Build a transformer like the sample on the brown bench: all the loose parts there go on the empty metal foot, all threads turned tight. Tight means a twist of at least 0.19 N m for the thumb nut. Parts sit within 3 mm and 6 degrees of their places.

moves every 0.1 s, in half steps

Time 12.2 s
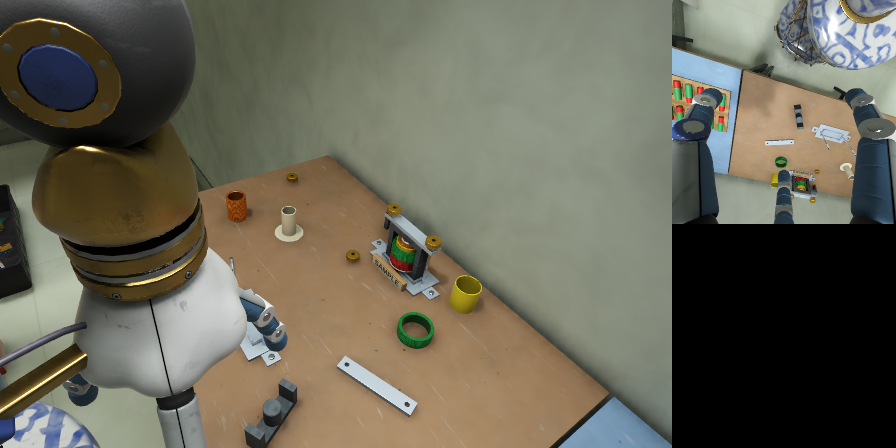C539 R483577286501600500463500593142t500418647i571541647m429541647e406508263

hold
R500494500
R500482500e500482500
R500466500e500464500
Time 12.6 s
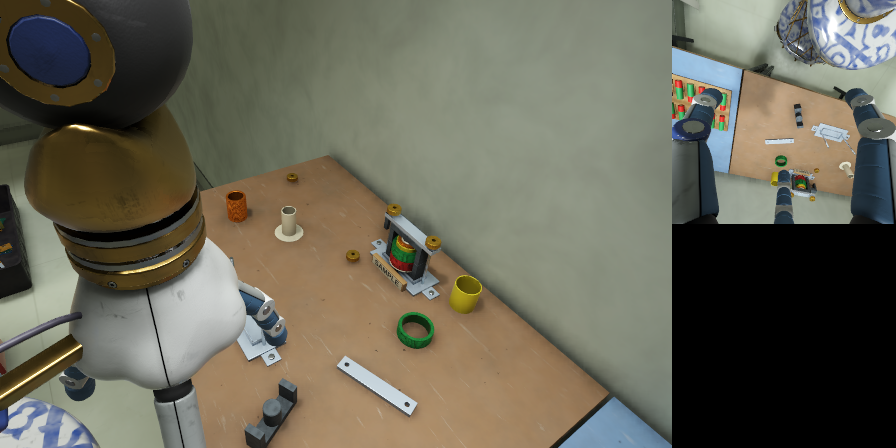C539 R483576286501600500463500593142t500418647i571541647m429541647e405507263

R500452500e500454500
R500446500e500456500
R500450500e500458500
R500458500e500458500
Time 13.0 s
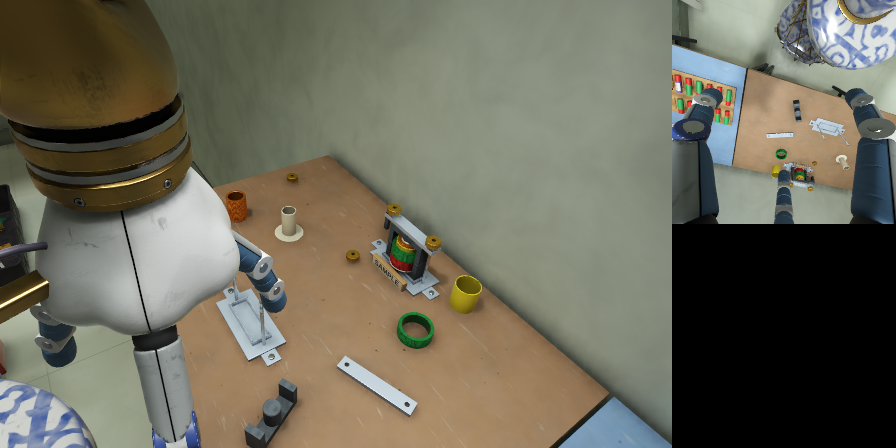C539 R483564286501600500463500593142t500418647i571541647m429541647e405498263

R500462500e500458500
R500472500e500458500
R500486500e501474502
Re500492500
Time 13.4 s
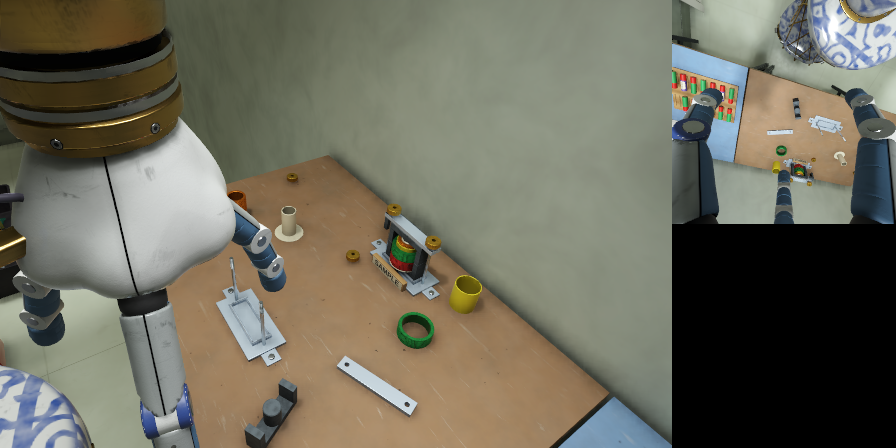C539 R483559286501600500463500593142t500418647i571541647m429541647e406490264

hold
hold
hold
hold
R503502503500504500500
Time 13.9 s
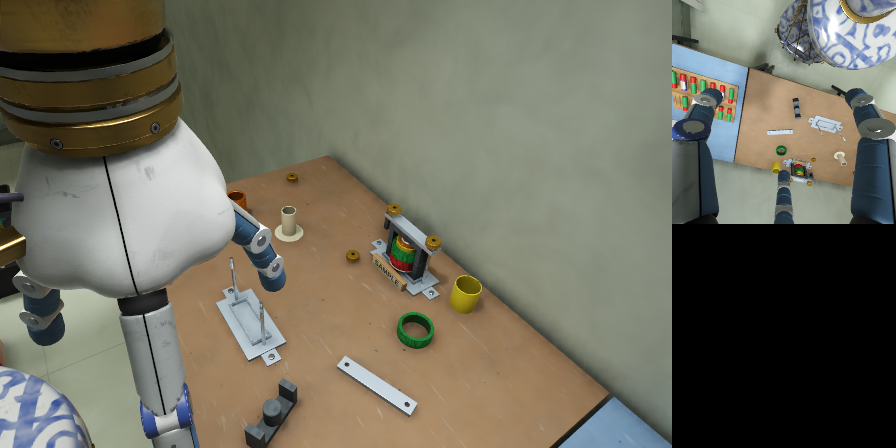C539 R483559286501600501464500593142t500418647i571541647m429541647e405490263

R507510510500512500500
R513522521497524499500
R518534532497538499500
R521546541497550499500
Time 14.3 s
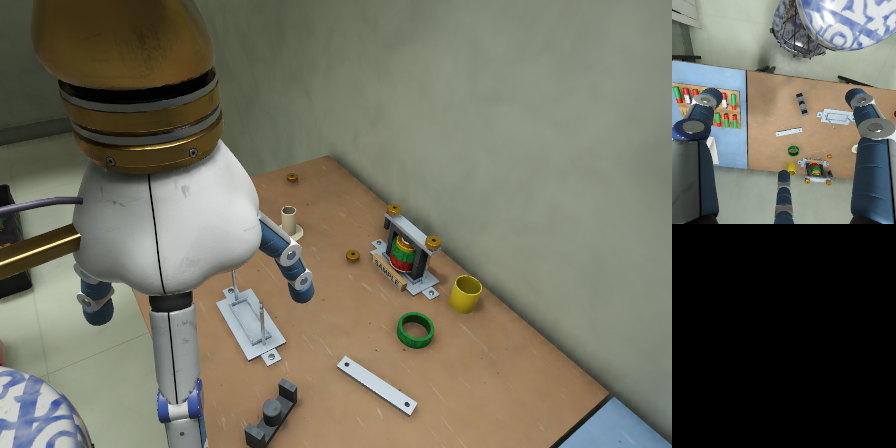C539 R487565291501600499485501599142t500418647i571541647m429541647e409490266

R524556549499560496500
R523564553499566496500
R520570557501572497500
R516576558501574497500
